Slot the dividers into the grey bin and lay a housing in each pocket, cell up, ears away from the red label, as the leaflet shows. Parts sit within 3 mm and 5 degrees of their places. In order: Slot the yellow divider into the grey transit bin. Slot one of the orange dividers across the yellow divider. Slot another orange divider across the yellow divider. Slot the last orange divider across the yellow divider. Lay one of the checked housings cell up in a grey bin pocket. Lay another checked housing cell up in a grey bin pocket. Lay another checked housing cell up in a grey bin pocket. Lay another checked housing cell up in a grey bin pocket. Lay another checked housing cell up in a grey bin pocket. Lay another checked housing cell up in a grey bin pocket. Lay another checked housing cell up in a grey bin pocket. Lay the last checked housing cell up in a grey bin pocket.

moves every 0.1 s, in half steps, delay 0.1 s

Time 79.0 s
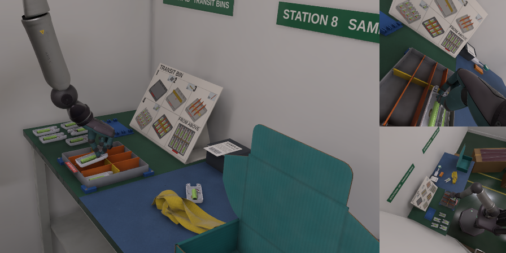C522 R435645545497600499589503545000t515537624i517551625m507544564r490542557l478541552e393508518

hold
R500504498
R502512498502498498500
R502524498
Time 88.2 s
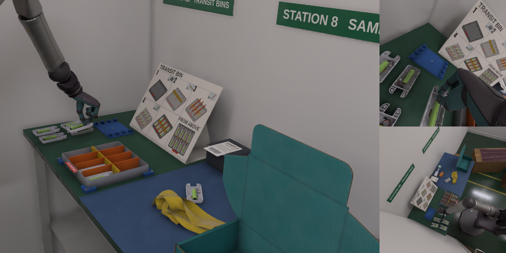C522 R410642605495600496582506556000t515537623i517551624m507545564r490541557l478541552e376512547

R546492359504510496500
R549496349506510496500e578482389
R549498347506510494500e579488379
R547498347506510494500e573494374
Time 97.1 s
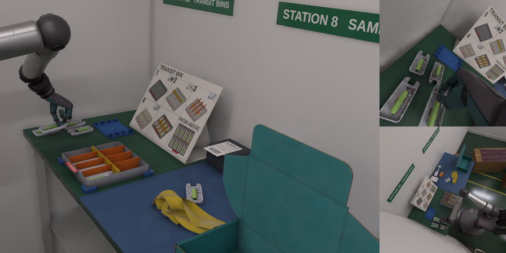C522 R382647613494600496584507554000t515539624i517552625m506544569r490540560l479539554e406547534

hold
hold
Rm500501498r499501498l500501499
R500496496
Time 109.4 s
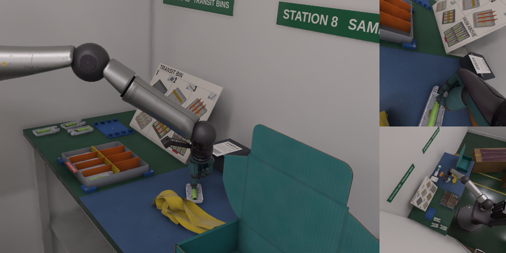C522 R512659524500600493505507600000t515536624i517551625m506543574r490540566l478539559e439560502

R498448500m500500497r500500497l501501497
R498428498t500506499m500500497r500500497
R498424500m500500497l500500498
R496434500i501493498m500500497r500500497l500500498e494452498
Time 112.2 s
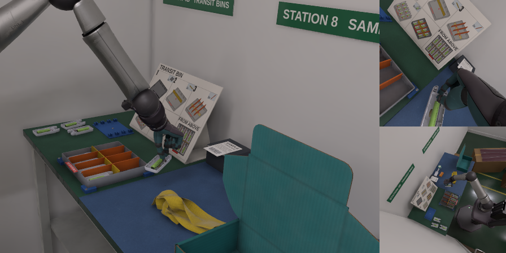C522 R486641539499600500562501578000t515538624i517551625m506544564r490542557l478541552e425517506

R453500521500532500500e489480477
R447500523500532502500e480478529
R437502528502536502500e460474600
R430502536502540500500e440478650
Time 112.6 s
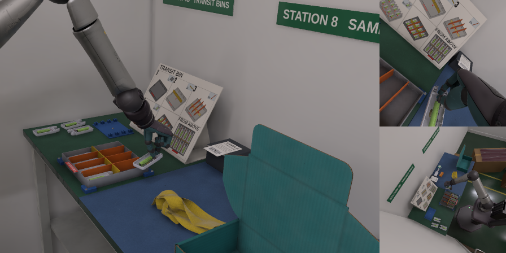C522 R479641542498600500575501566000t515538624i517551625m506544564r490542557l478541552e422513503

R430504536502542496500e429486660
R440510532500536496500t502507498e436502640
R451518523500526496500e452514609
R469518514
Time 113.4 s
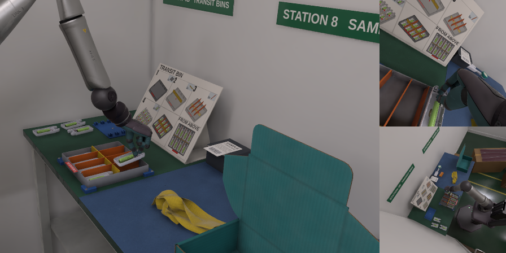C522 R465645549500600501589500545000t515538624i517551625m506544564r490542557l478541552e409512534

hold
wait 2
R500500496
hold
hold
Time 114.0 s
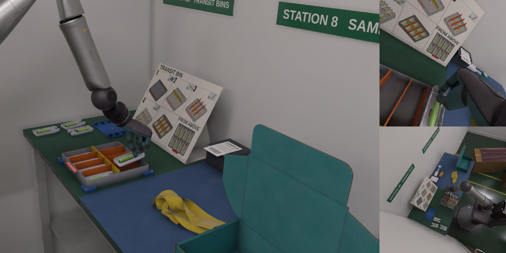C522 R465645549500600501589500545000t515538624i517551625m506544564r490542557l478541552e409512534

R500498498
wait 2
R500504500
R500512500
R500524500
R500534498
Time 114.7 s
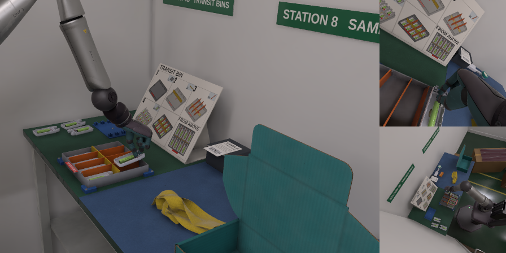C522 R465646549500600501589500545000t515538624i517551625m506544564r490542557l478541552e410512535

R500540498
R498542498502500498500
R498540500506500492500
R498538500511500485500
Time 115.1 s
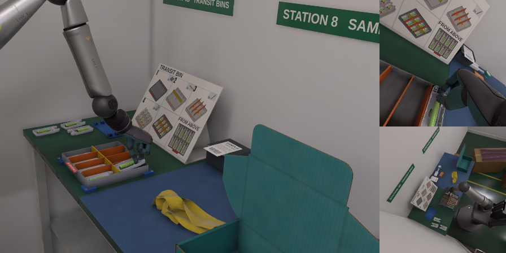C522 R465652549500600501589500545000t515538624i517551625m506544564r490542557l478541552e412518537

R498530498515500479500
R496522496519500475500
R496512494517500475500
R496506494515500479500
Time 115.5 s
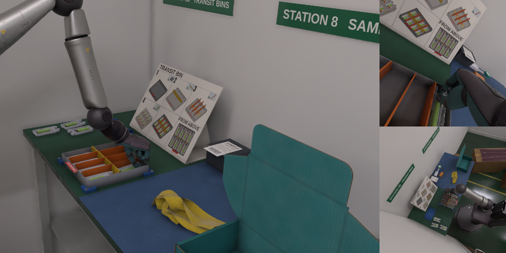C522 R466657550509599508589488545000t515538624i517551625m506544564r490542557l478541552e414526543

R498504494509500485500
R498502496
hold
hold
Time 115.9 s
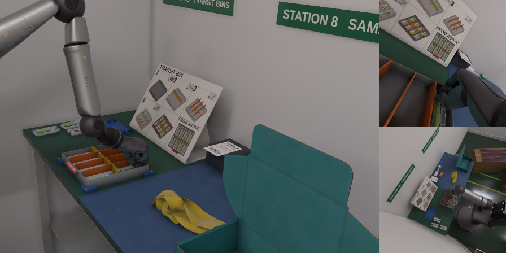C522 R466657550518597514587478544000t516538624i517550625m506544564r490542557l478541552e415530544

hold
R496502496511500485500t501503499i500497499
R494498494520500471500t500499500i500501500
R492496492530500458500t500498500i500503500
R492494492531500454500t500496500i500505500e527588510
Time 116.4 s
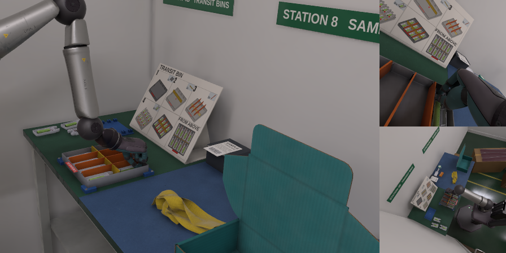C522 R466657550523595518586471543000t516538624i517550625m506544564r490542557l478541552e415532545

R489492491533500452500
R490486493531500454500
R490466493524500467500t500496500
R488444501t500496500
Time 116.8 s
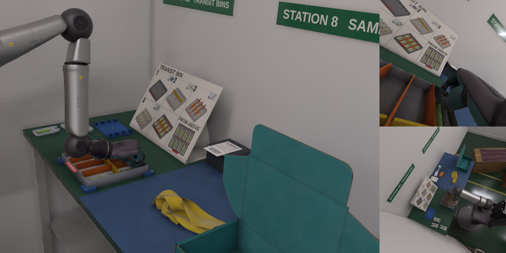C522 R465655549546582534575444535000t516536624i517555625m506544564r490542557l478541552e420546546

R463428526t500500501i499502500m500499503r500498502l500499502
R431430556504498498500t500502500i499503500m500498504r500499504l501497503
R401450584506496494500m500498505l501498504
R383472597511494489500i499502501m500500506r500500502l501498503
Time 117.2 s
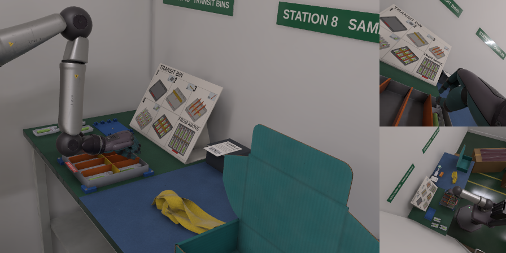C522 R461645552552576539570436532001t516534625i517556625m506543567r490541559l478540554e417541547

R376490603517494489500t499500500r500500502l500500502e451526561
R374498603522494491500m500501504r500500502l500500502
R372500604522492497500
R374500601520490505500r500500502l501500502
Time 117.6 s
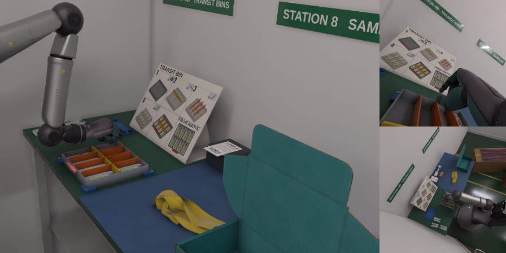C522 R442642569555570546566430529001t515535624i516558626m506543573r490541562l478539557e409542556

R376500601519488513500r500500502
R378500603517486519500r500500502l500500502
R378498603509484525500
R380496605502482532500r500499501
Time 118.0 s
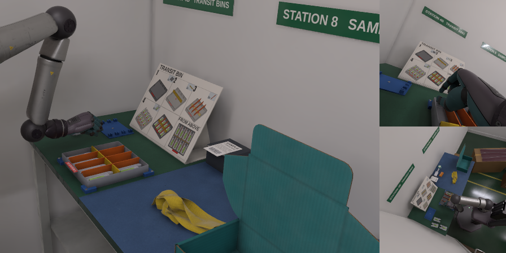C522 R422642586549567556567431525001t515535624i516558626m506543574r490541565l479539559e402545563

R380494607484482541500
R384494609469482548500l501500500
R386492609451484551500
R390490604439486552500
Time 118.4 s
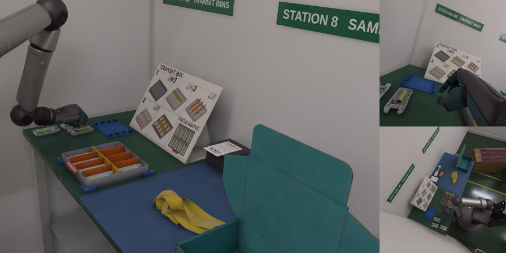C522 R402642603529578556577447534001t515535624i516558626m506543574r490540566l478539560e395535564

R392492602433488548500
R392498600432490544500
R395518594442492537500e453492519
R407544581452492531500
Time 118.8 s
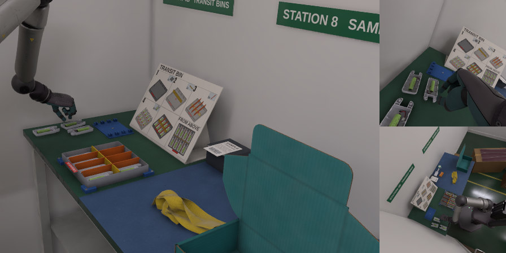C522 R385643619505597525584482551001t515535624i516558626m506543574r490540566l479539560e387520560

R435562556465494520500
R466566528
R486550509490498505500
hold
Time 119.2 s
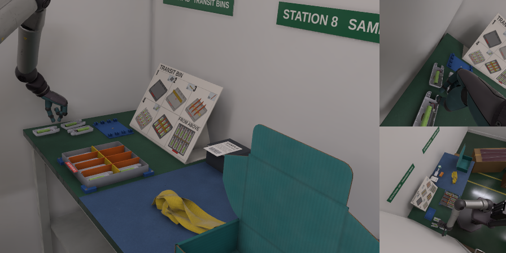C522 R372651629491600503583506555001t515535624i516558626m506543574r490540566l479539560e383526566

hold
hold
hold
hold
hold
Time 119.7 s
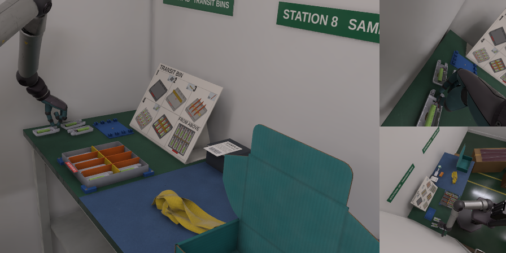C522 R372655629490600501583507555001t515535624i516558626m506543574r490540566l479539560e383529568

R502498496
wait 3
R500498496
R498498494
R493500490500500502500
R493504490
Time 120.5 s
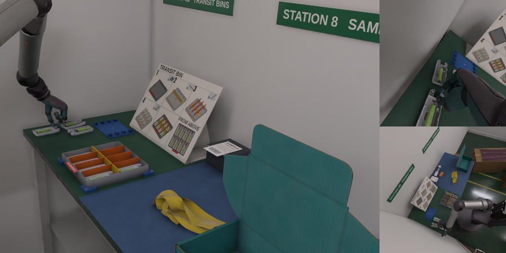C522 R372655629490600501583507555001t515535624i516558626m506543574r490540566l479539560e383529567

R494508494
R496512496
R498514498
R498514498
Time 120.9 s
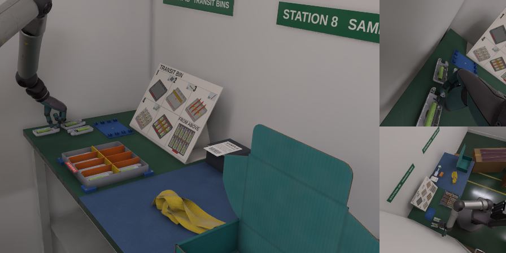C522 R371656628489599501583508555001t515535624i516558626m506543574r490540566l479539560e383530568

R498514496
R498514496
R498512496
R498508498
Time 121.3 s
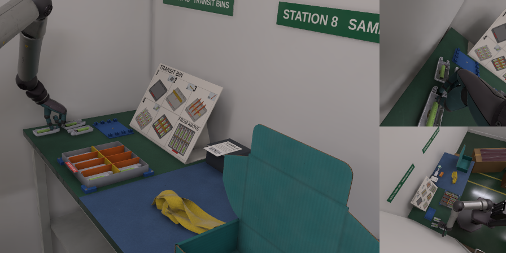C522 R371658628489599501583508555001t515535624i516558626m506543574r490540566l479539560e383532569

hold
hold
hold
Ri501494500
hold
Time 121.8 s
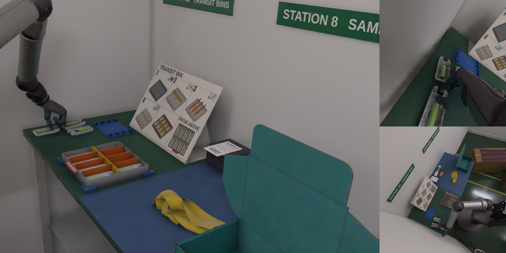C522 R371659628489599501583508555000t514536624i516558626m506543574r490540566l479539560e383533569

Ri501493499
Rt501503499i501496498l500500499
R498496498t501507498i501494497m500500497r500500497l500500498
R498484498l501500497
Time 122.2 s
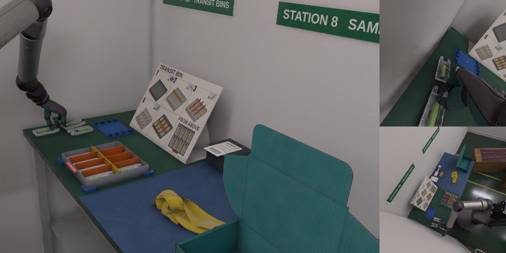C522 R371659628489599501583508555000t514536624i517551625m506543574r490540566l479539560e383533569

R500466498t501507498m500500497r500500497
R500442498502500500500i501495498m500500497r500500497l501501497
R500426496m500500497
R500428496m500500497r500500497l500500498
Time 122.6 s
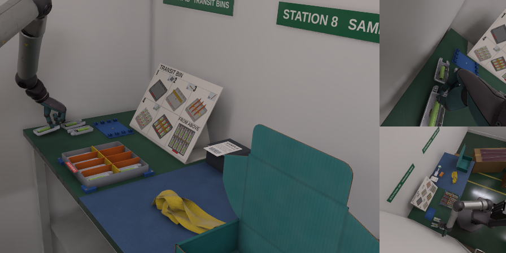C522 R370655628489599502583508555000t514538624i517551625m507544570r490540562l479539556e383529568

R500440496m500500497r500501497l500500498
R500462498
Rm500500497r500501498l500501498
hold
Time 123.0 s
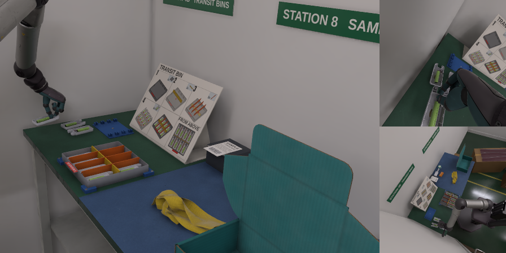C522 R371646628489599502583508555000t514538624i517551624m507544567r490541559l479540554e383522564

hold
R500498496m500501499r500501499l500501499
hold
R511490487
R529478474
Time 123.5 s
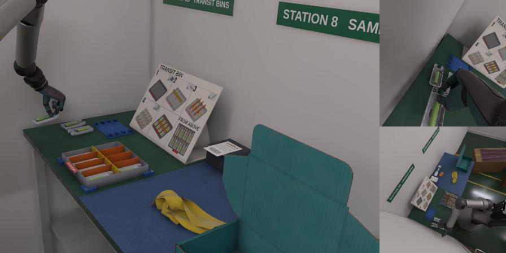C522 R371645628489599502583508555000t514538624i517551624m507545564r490542557l478541552e384521563

R557474451500502500500
R588480427500504498500
R609488410502504498500
R621496401502506498500
